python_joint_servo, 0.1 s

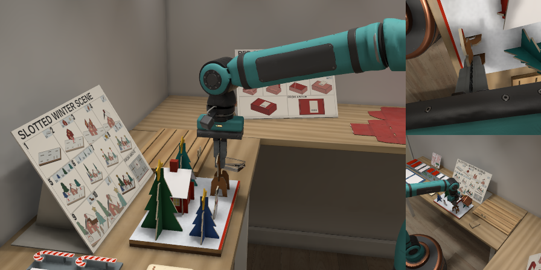R joints 4 -12 118 0 75 71, 520 -34 105, 0 0 -100, 97 25 0, 2. Base. Camera 104 933 548, 41 -85 -33, -90 -43 0
arm.servo_j([0.072, -0.214, 2.051, -0.003, 1.304, 1.247])
arm.gripper.move(0.002)
base.move(0.000, 0.000, 0.000)

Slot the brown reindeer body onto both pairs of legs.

arm.servo_j([0.073, -0.213, 2.054, -0.003, 1.301, 1.246])
arm.gripper.move(0.000)
